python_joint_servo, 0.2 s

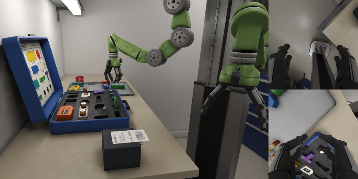R joints 72 -15 53 74 122 146 -57, 205 -564 966, 1 0 -100, -30 95 0, 30, tips 19 -23 147, 18 23 147, -18 22 147, -18 -22 147. L joints 6 -45 78 84 71 -161 166, 370 230 1026, 0 0 -100, 19 -98 0, 126, tips 18 74 147, 18 -74 147, -18 -74 147, -18 74 147. Torso joints 823. Base. Camera 907 395 1225, -66 -71 -26, -74 68 3
right.servo_j([1.250, -0.260, 0.930, 1.285, 2.132, 2.545, -0.997])
right.gripper.move(0.030)
right.move_thumb(0.019, -0.023, 0.147)
right.move_index(0.018, 0.023, 0.147)
right.move_middle(-0.018, 0.022, 0.147)
right.move_ring(-0.018, -0.022, 0.147)
left.servo_j([0.112, -0.789, 1.367, 1.471, 1.247, -2.809, 2.899])
left.gripper.move(0.126)
left.move_thumb(0.018, 0.074, 0.147)
left.move_index(0.018, -0.074, 0.147)
left.move_middle(-0.018, -0.074, 0.147)
left.move_ring(-0.018, 0.074, 0.147)
torso.move(0.823)
base.move(0.000, 0.000, 0.000)

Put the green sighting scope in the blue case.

right.servo_j([1.388, -0.092, 0.800, 1.219, 2.160, 2.496, -0.782])
left.servo_j([0.111, -0.789, 1.367, 1.471, 1.246, -2.809, 2.899])
